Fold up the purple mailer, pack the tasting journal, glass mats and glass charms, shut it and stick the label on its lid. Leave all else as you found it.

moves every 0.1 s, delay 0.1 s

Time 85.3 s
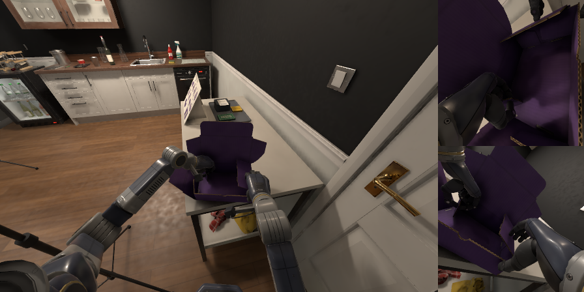C542 R532627333501588548503452588063t515503626i520582625m504579625r488579622l472581609e544638222 L488641359500600509422505438000t514464606i520451607m507455557r490457555l478459551e416615288 E503540

R499505508500498500500t500505500m500498500l501498500
R498504509496497499500i500497500m500498500r500498500l501498500
R498506508491496498500i501498500m500498500r500498500l500498500
R499509508488496497500i501498500r500498500l500498500e568500554
R500510509485497496500i501498500m500498500r500498500l500498500e570490564 L495521502
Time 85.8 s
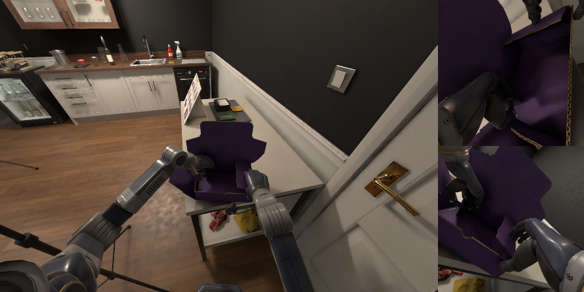C542 R531629334501592538496462592059t515504625i520580625m504576625r488576622l472578609e561639236 L488641359500600509422505438000t514464606i520451607m507455557r490457555l478459551e416615288 E503540

R501510510484499495500t501504500e552482564
R501510511485502494500t500504500
R502511510487505493500t500506500i500498500m500499501r500499500l500499500
R502511509490505494500r500498500l500498500
R502511507492503495500t500507500i500497500m499500502r500498500l500498500
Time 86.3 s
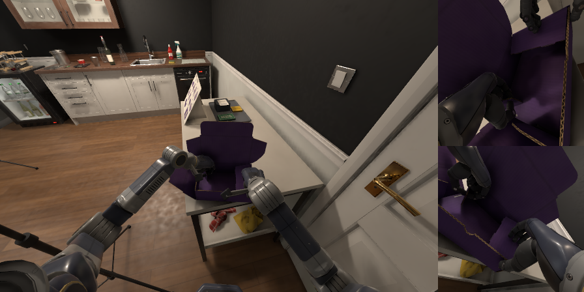C542 R532630337513597520497480598053t515506625i521577625m505571623r488573621l472575609e577631262 L489641359500600508422505438000t514464606i520451607m507455557r490457555l478459551e416615288 E503540

R503512506493502496500r500498500l500498500
R503512506493501496500i500498500m499501502l500498500
hold
R504512505
hold
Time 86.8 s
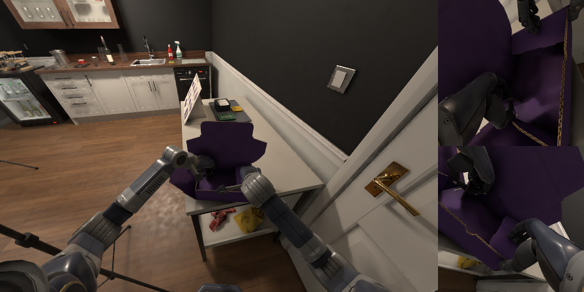C541 R532630337518597516496484599053t515505625i521575625m504570623r488572621l472573609e577629268 L489641359500600508422505438000t514464606i520451607m507455557r490457555l478459551e416615288 E503540

hold
L498519502497498499500t503494497i501504497m500500502
L500516501499498499500t501500500i500501500m500500501
L503514500501498498500t500501500i500498501
L505511500502498498500t500503500i499496501m500500501
L506508499503499499500t500504500i499495501
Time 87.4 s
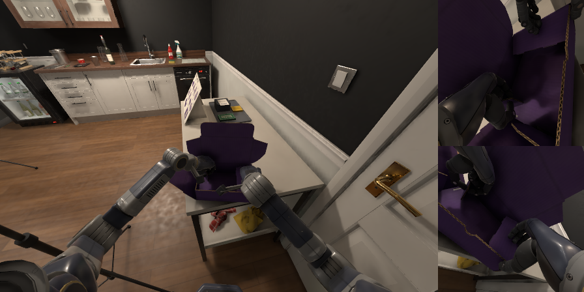C542 R532630337518597516497485599053t515503625i521575625m504568622r487571620l472573609e578628267 L490641358500599514423510437000t513467606i520448607m507455557r490457555l478459551e417617285 E503540

L506503498504499499500t502508500i499489500m500501502r500501502l500501501
L504491498506499498500t503510501i498488500m499502511r500501504l501502505
Rt500509500 L502478499508499499500t504508501m499502509r500502508l500501504
Rt501507500i500501500r500499501 L499469499510500499500t503503499m499500511r500501505
Rt501505500 L497466498511500499500t502498499m500500506l501501504
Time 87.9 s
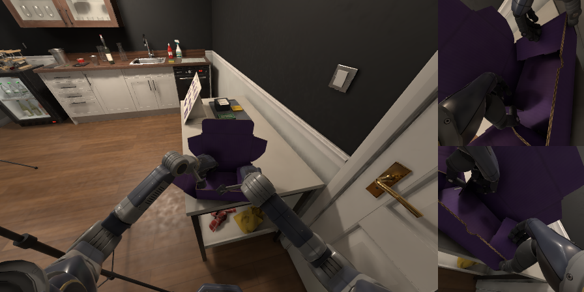C542 R532631337518597515497485599053t515505625i521575625m504570624r487572620l472573609e577628266 L491633357502596527424519438016t517478607i518436608m506457568r490459562l478460555e416619282 E503540

Rt501503500i500502500 L494467497508499498500t500495499m500499506r500500502l501501504e492496498
Rt500502500i500502500m500503502 L490469495504498495500t500494500m500500502e490495497
L484472493499497491500m500499502r500500502
Rt500502500 L479475490494496488500r500500502l500500501
Ri500501500 L477476489491496486500
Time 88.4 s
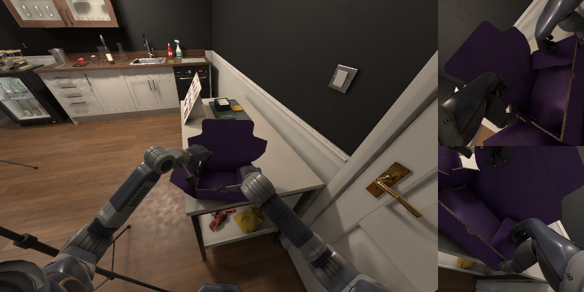C542 R532631337518597515497485599055t515504624i521577625m504570624r487572620l472573609e578628266 L483615353515594529432531434010t517471606i518435608m506456574r490459565l479461559e411618278 E503540

Rt501501500 L476477489490496486500
L476477489490496486500
Ri500501500 L476478489490495486500r500501501
Rt500501500 L475482489490495486500
L474488489490496486500
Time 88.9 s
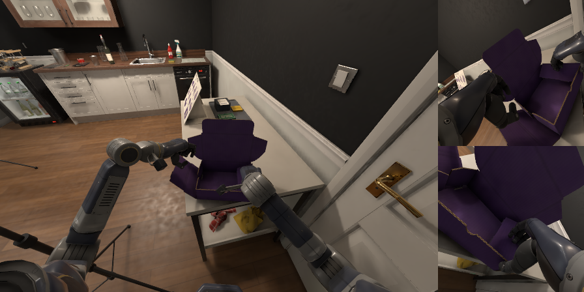C542 R532631337518597515497485599056t515503624i521579625m504569624r487572620l472573609e578628266 L471604348536592515445534424010t517471606i518435608m506456574r490460566l478461560e407618272 E503540

L473496489490496486500
L471504489490496485500e500511477
L470511489490496485500e503513474
L469514489490496486500
Rm500504501 L470515489490496486500
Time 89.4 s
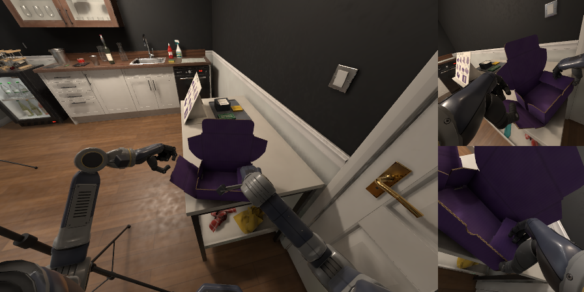C542 R532631337519597516497485599056t515503624i521579625m504569624r487572620l472573609e578628266 L454607341562578502463531413010t517471606i518435608m506456574r490460566l478461560e408625260 E503540

L470515489490495486500
L470516488490495487500
L471515489491496488500
L483509493494498492500
hold
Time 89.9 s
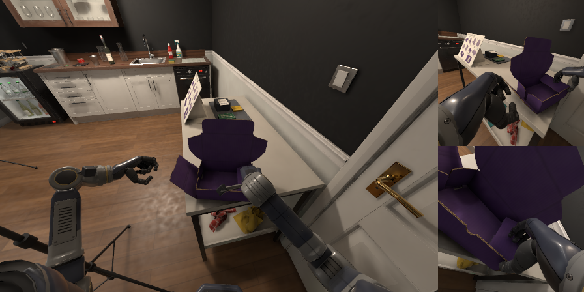C542 R532631337519597516497485599057t515503624i521579625m504571624r487572620l472573609e578628266 L441613336577564496475525406010t517471606i518435608m506456574r490460566l478461560e413629252 E503540

hold
hold
hold
hold
L502499499
L502498499
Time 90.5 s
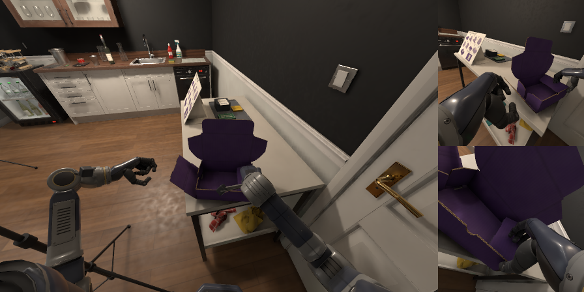C542 R532631337519597516497485599057t515503624i521579625m504571624r487572620l472573609e578628266 L441613336577564496475524406010t517471606i518435608m506456574r490460566l478461560e412629252 E503540

L502499499
Rt501502500
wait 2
Lt500501502i500498503m500500502
Lt501508510i498489512m499501512r500500503l501500502
Lt501521517i499475517m498487534r499497528l502504514
Lt501533515i502466512m498457547r497469552l499488540
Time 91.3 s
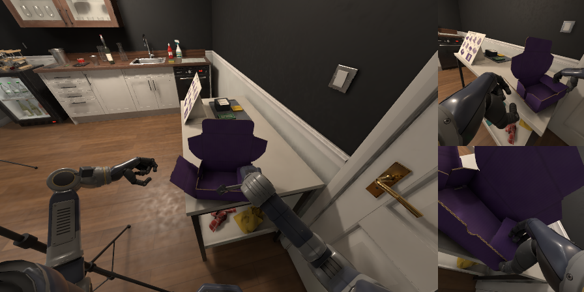C542 R532631337519597516497485599056t515503624i521579625m504571624r487572620l472573609e578628266 L441613336577564496475524406018t518476613i516428617m506458582r490461569l479462561e413629252 E503540

Lt499530507i502474504m499446536r497441548l494455545
Lt497519500i504486499m500456515r499443525l491434525
Lt497509498m500475501r500464504l494452504
Lm500488499r500484498l499478494
Li501499500l500492496
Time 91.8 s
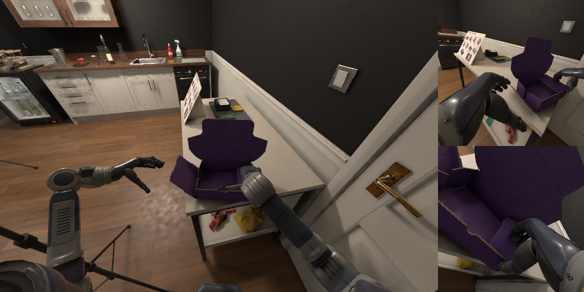C542 R532631337519597516497485599056t515503624i521579625m504571624r487572620l472573609e578628266 L441613336577564496475524406096t516511623i520395624m504397625r488398623l471402606e413629252 E503540

Lt499500500i501501501m500501500r500498499l500498499
L507512501t500491501i500513501m500511500r500508500l500509504
L515532503t500484501i500511501m500512500r500511500l501509504
Rt500501500 L520540503i500512500m500512500r500511500l501509504
L520534501500501500500t500488500i500511500m500512500r500511500l500510502e520510490
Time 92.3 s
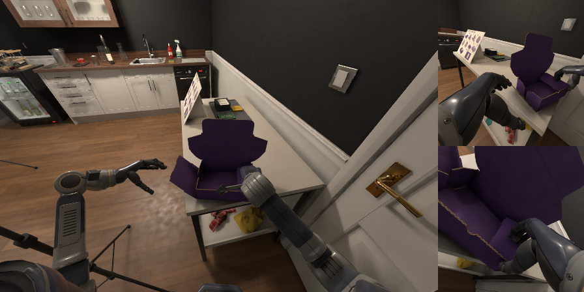C542 R532631337519597516497485599056t515503624i521579625m504571624r487572620l472573609e578628266 L446624336577564496475524406076t515498624i521407625m504407625r487405622l473407608e420633249 E503540

L519520501501502504500t500488500i500512500m500512500r500511500
L517504501503502509500t500492500i500505500m500510500r500511500
L518492502504503514500t500495500i500505500m500505500r500505500l500503500
L518486502504504517500t500496500i500503500m500501500r500505500
L518484503504505518500t501485498i500509499m500503499
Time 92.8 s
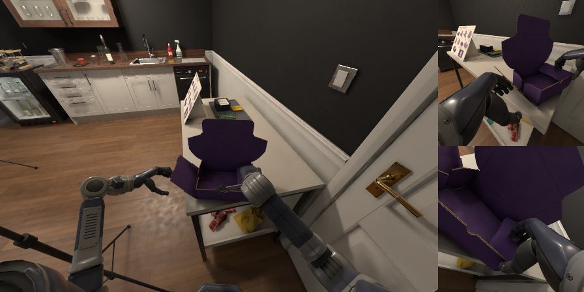C542 R532631337519597516497485599057t515503624i521579625m504571624r487572620l472573609e578628266 L455627337563577495465523409052t515487624i521420626m504420625r487418622l472417609e419633251 E503540

L519484503505505517500t502475495i500514498m500507499
L519485503505506517500t500503500i500499500m500501500
L520488502504507516500m500498501
L521490503504508516500
L521491503504509516500i500496500e484479528
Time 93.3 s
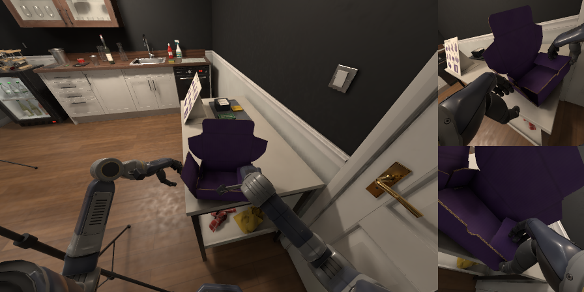C542 R532631337519597516497485599057t514503624i521579625m504571624r487572620l472573609e578628266 L464620339535593497448517416048t515484624i521422625m504421625r487420622l472418609e410625263 E503540

L521492503504509516500i501497500
L520493503504509515500
L520495502504511512500
L520498503505513508500
L519502504505516505500
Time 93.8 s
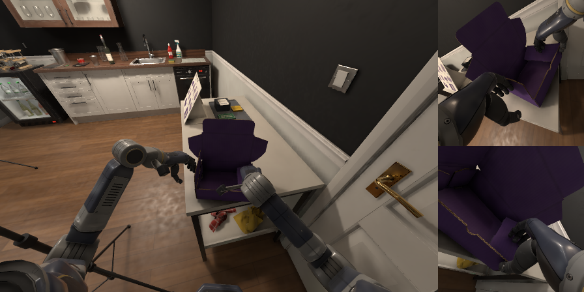C542 R532631337519597516497485599057t514503624i521579625m504571624r487571620l472573609e578628266 L472618340512599500431509428050t515485624i521420625m504421625r487420622l472418609e407615277 E503540

L519504504505517502500
L517505504505518500500
L514506504505518497500
L510507504504518495500
L508508504503517494500i500495501
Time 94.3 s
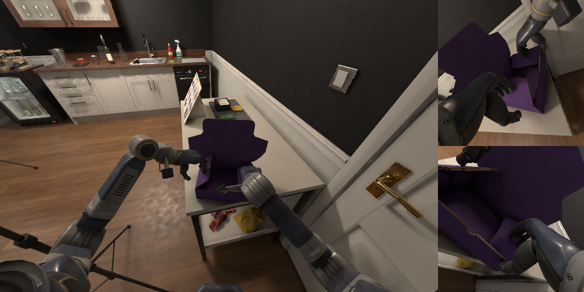C542 R532631337519597516497485599057t514503624i521579625m504571624r487572620l472573609e578628266 L480620343513599506412514455049t515485624i521423625m504421625r487420622l472418609e409615281 E503540

L506509504503517494500i500494501
L505510505503517494500e503500503
L506512505502517493500e504499506
L506514505501517493500
L506514505501516495500
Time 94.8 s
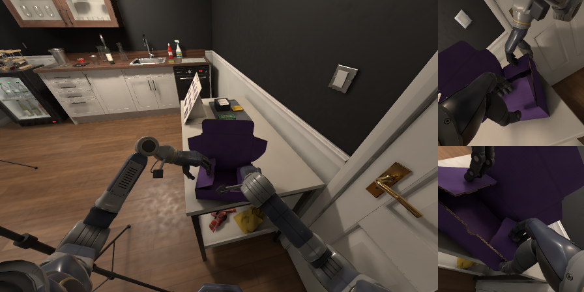C542 R532631337519597516497485599057t514503624i521579625m504571624r487572620l472573609e578628266 L484626345529596502405529490051t515485624i521419626m504421625r487420622l472418609e412615283 E503540

L506514504501514499500
L505514503500510506500i500502500
L504512502500506513500
L504512501501504517500t500495500i500501499m500501500r500504500l500505500
L504513500501503518500t500491500i500502500m500502500
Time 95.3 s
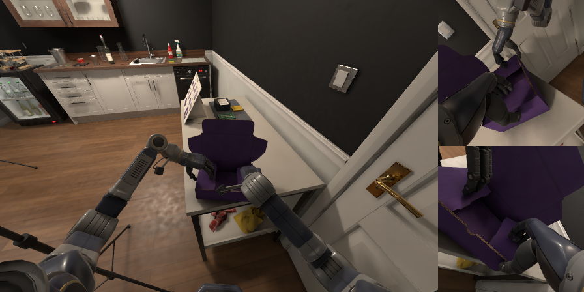C542 R532631337519597516497485599057t514503624i521579625m504571624r487572620l472573609e578628266 L485633347516599499401516507051t515486624i521420626m504421625r487421622l472419609e415610291 E503540

L503516498499502515500t500490500i500502500
L502518496497501509500t500493499m500502500r500502500
L501517495496500504500i500502499m500503500r500502500l500502500
L500511497496500501500t501493499e500499500
L499507499497500500500t502491499i500503500m500504500r500503500l500502500
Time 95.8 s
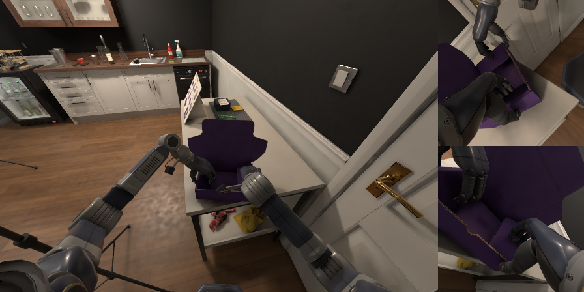C542 R532631337519597516497485599057t514503624i521579625m504571624r487572620l472573609e578628266 L485640345500600495400501509044t514482624i521422625m504424625r487425622l472424609e417608294 E503540

L498506500497500500500t502490499i500503500m500504500l500502500
L498507500497499500500t501489499i500504500m500504500
L498506500497499500500t501489498i500505499m500505499r500503499l500502500
L499504500497500500500t501489498i500505499m500505499r500503499l500503500
L500503500t501489498i500505500m500505500r500503499l500503500
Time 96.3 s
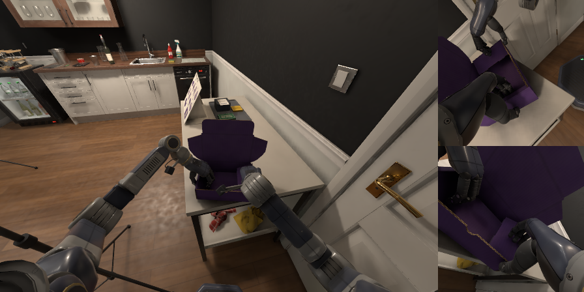C542 R532631337519597516497485599057t514503624i521579625m504571624r487572620l472573609e578629266 L483643346500600490400501508032t516475623i521428624m504429624r487429621l472427609e417607294 E503540

L500502500t501488498i500504500m500505500l500503500
L500501499t500487497i500504499m500505499r500501500
L501501499t500486497i500506499m500506499r500501500l500503500
L501501499t501486497i500506499m500507499
L500501500t501486496i500506499m500507498r500501500
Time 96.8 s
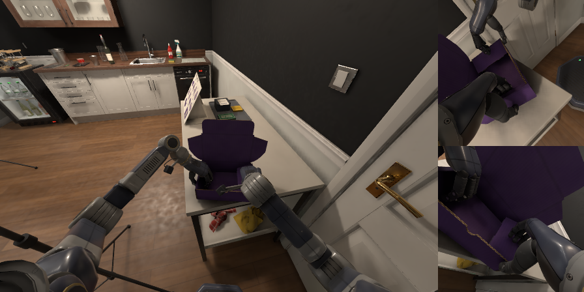C542 R532631337519597516497485599057t514503624i521579625m504572624r487572620l472573609e578628266 L482643345500599489400501509023t516470623i521432624m504432625r487431621l472431609e417607294 E503540

Lt501484495i500508498m500509497r500501500l501502500
L499502500t501483495i500509498
Lt501482495m501509497r500502500l500502500
Lt501481494i499509498m501509497
Lt501480493i499511497m501511497r500502500
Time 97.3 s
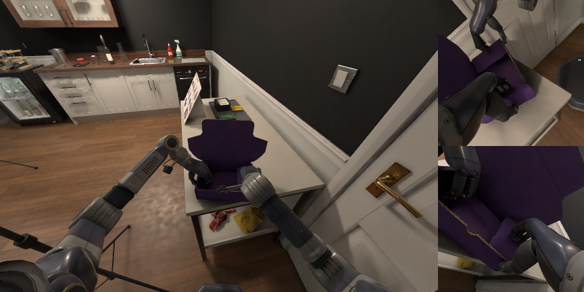C542 R532631337519597516497485599057t514503624i521579625m504572624r487572620l472573609e578629266 L481643346500599489400501509021t516469623i521433624m504433625r487432621l472434609e416608294 E503540

Lt502479493r500502500l500501500
Lt502478492i500512496r500503500
Lt502476491i500513496m500512496
hold
L500502499t502474490i499513496r500504499l500501500
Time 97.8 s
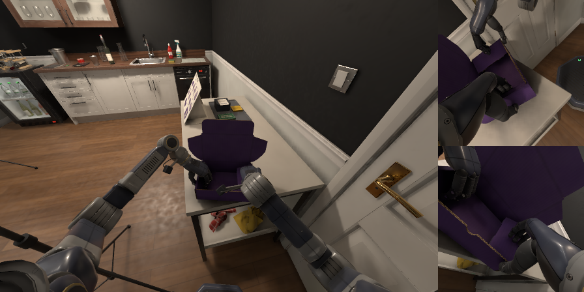C542 R532631337519597516497485599057t514503624i521579625m504572624r487572620l472573609e578629266 L481643346500599489400501509019t516468623i521435624m504434625r487434621l472435609e416608294 E503540

hold
Lt503473489i500514496m501512496r501503499l500502500
L502501500t503472489i500514496m501512496r501503499
Lt503472488
Lt503471487i499513495m500510496l500502500
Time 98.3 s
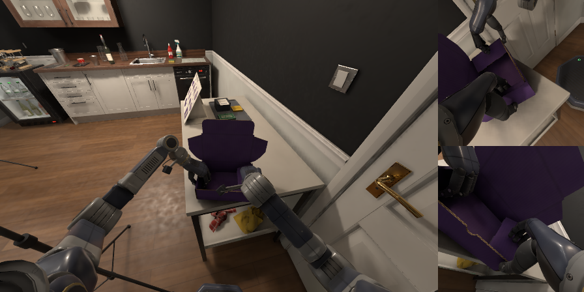C542 R533631337519597515497485599058t514503624i521579625m504572624r487572620l472573609e578628266 L481643346500599489400501509004t516461622i521442623m505442623r488438620l472437609e416608294 E503540

Lt503474488i499512496m500509497r500501500l500503500
Lt503473487i500513495
L503500499t503472487m500510496r500501500l501502500
L502499499500500496500
L501498499500500492500t503472486r500501500
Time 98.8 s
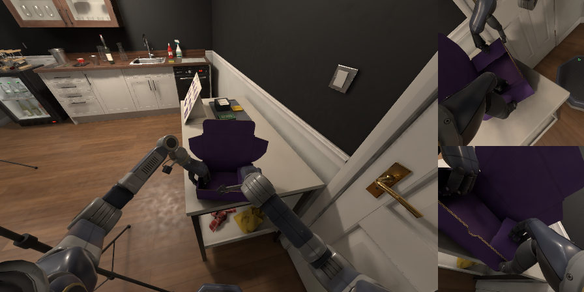C542 R532631337519597515497485599058t514503624i521579625m504572624r487572620l472573609e578628266 L481643346500599489400501509004t516461622i522442623m504442624r488439620l472440609e416608293 E503540

L501497499500499491500i498514494
L500496499500499492500
L500496500499500492500
L500497500499500493500m501511494r500502500l500503499
hold
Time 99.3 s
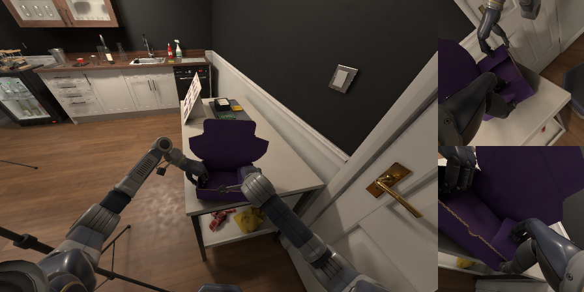C542 R532631337519597515497485599058t514503624i521579625m504572624r487572620l472573609e578628266 L480642345514598488402515509003t515460622i519441624m504442625r488440620l473440610e415611290 E503540

L501499500500499498500t504474487
hold
hold
hold
L503500500501500502500t502484493i501510496m500507496l501502500
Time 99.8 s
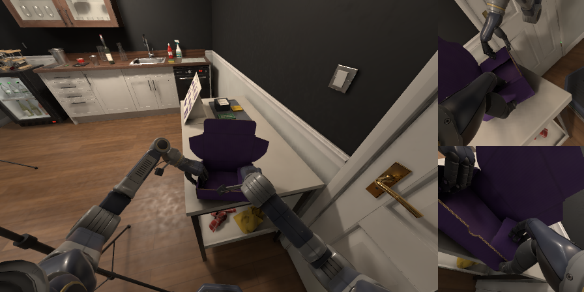C542 R532631337519597515497485599058t514503624i521579625m504572624r487572620l472573609e578628266 L480642345517598488402518509003t515460622i519441624m504442624r488440620l472440609e415611290 E503540

L504501500501500504500t500497499i500502499m500501499r500501500l500501500
L505501500500499505500t500501500i500499500m500499500r500499500l500498500
L506502500500499506500t500502500i499497500m500497500r500497500
L506502500500500506500t500501499i499496500m500496500r500495500l500495500
Rm500501501 L506502499501500506500t500505500i500494501m500494501r500494500l500492500
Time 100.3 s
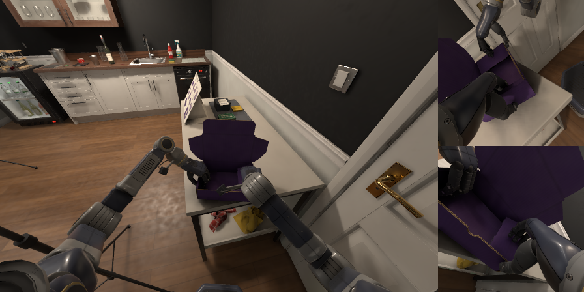C542 R532631337519597515497485599058t514503624i521579625m504572624r487572620l472573609e578628266 L481643346507599489401508509012t515466623i519439624m504439624r488438620l472438610e417609292 E503540

L506503499501500506500t499506500i501495501m500494500r500495501l500492500
L505503500500500505500t499507501m500496501
L503502500500499503500t500506501
Lt500504501
Lt500500501i501499501r499499500
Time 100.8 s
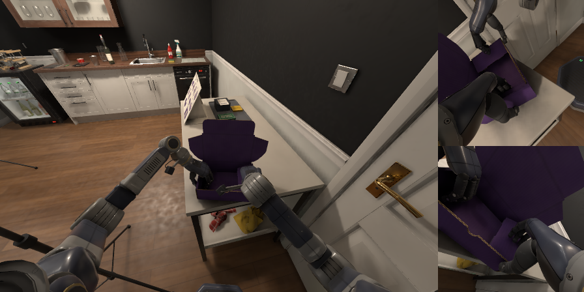C542 R532631337519597516497485599058t514503624i521579625m504572625r487572620l472573609e577628266 L483644346500599490400501508027t515476624i520434625m504433625r488433621l473430609e417608293 E503540

Lt500498500
hold
hold
hold
L500500499
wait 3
L499483500t500503500i500497500m500497500r500497500l500497500e496491505
L497467500e493484509
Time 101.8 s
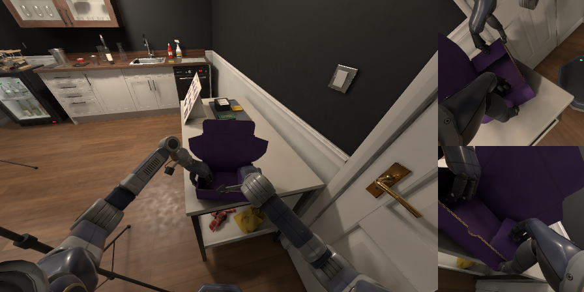C542 R532631337519597516497485599058t514503624i521579625m504572625r487572620l472573609e577628266 L483643345500599489400501508026t515474624i521433626m504433625r487432621l473430609e416607294 E503540

L496462500m500497500
L495465500
L490476503
L485490506
L489502505
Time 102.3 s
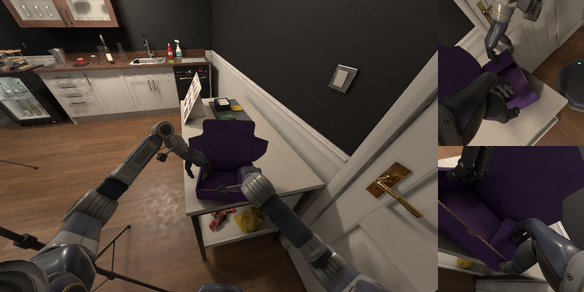C542 R532631337519597516497485599058t514503624i521579625m504572625r487572620l472573609e577628266 L478626347500599490400501508032t515476624i521430626m504430626r487429621l473427609e413601297 E503540

L497510501
L501514500
L500517500
Rt501503500i500499500m500499500r501498501l500498500 L498516500499500502500
Ri500503500m500509500r500511501l500512500
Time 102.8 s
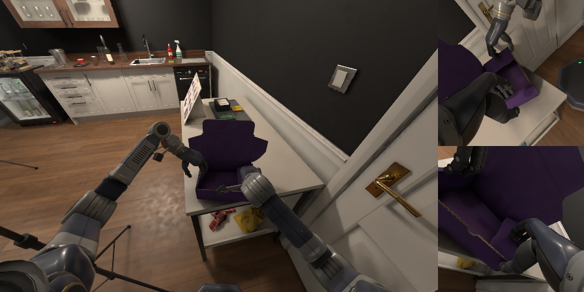C542 R532631337518597516497485599057t515504624i521579625m504573625r487572620l472573609e577629266 L477629348502600491400503508030t515477624i521430626m504433621r487429621l473427609e413602297 E503540

Ri500499500m500499500r500497501l500499500 Lm500495505
Ri500498500 Lm500495506
R503508501497500502500i500502500m500502501r500502502l500499500 L498511500m500494507
R506508499496494504500t500502500m500505500r500505501l500506500 L503503497501500503500
R510507496495487506500t500505500i500504500m500507500r500509501l500510500 L508497495505500503500
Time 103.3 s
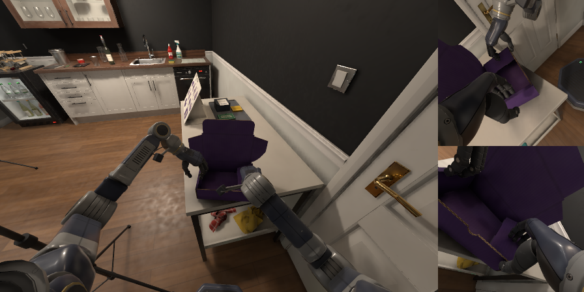C542 R533631337517597516493485599059t515505624i521581625m504576625r487573620l472577610e578629264 L478628348502600493400502509031t515477624i521430626m504432624r487429621l473427609e414602296 E503540

R512506496494483507500t500505500i500503500m500507500r501509501l500508499 L511505494506501502500m499492505
R513505495495483507500t499505500r501509502 L511513495505501500500m500501499e498508492
R513505496496483507500i500501500m500504500r500511502l500503500 L507523497503500500500m500503497
R512505498497482507500r499511502e510501483 L502525499t500496500i500505500m500513497r500504500l500504500
R511506500497482506500m500501500r499511503e511499487 L501516500i500506499m500509498r500505500
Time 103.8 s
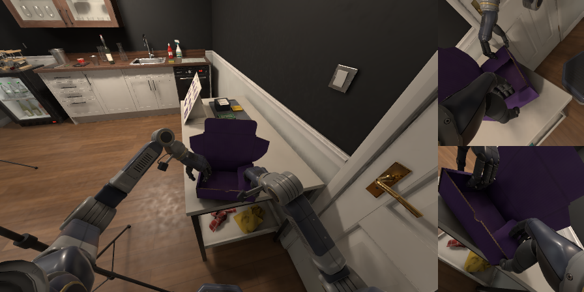C542 R536630334503599516466487593059t515510624i521583625m504584625r488577619l472586609e583631254 L481635346501600500400501509032t515477624i521430626m504429626r487429621l473427609e413607292 E503540

R510506500498482505500m499500501r499509503e510497491 Lt500496500i500506500r500505500l500505500
R510505500498482504500t500500501r499510503e510497493 Lt500496500i500505500m500506500r500505500l500505500
R510505499498482504500m500499501r499508503 Li500504500r500505500l500505500
R509505500498482505500m500498500r499508502 Lt500496500i500506500m500505500r500505500l500506500
R509504501499482505500m500497500 Lt500496500i500505500m500506500r500505500l500506500
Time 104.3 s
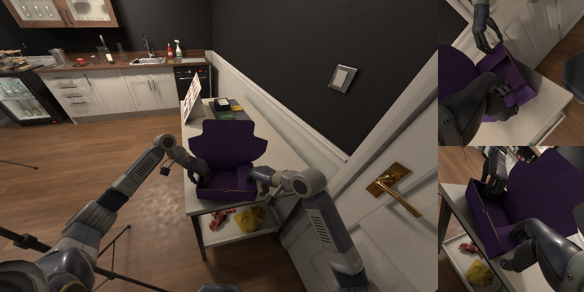C542 R540631333491599515438483576060t515510625i521583625m504586626r487590623l472586609e588629250 L481638346500600500400500509015t515470624i521439625m504441626r487438622l473435610e413608291 E503540

R509503501500482505500m500496500r500499500 Lt500496500i500505500m500505500r500505500l500506500
R509503501501483505500r501494499 Lt500496500i500506500m500501500r500505500l500506500
R509503502502483506500r501493499 Lt500496500i500506500r500505500l500506500
R509503502502483506500m500495499 L499500499t500496499i500503499m500504499r500508500l500507500
R509502502502483506500m500494499r500496499 Lt501486495i499508496m501507497r501506499
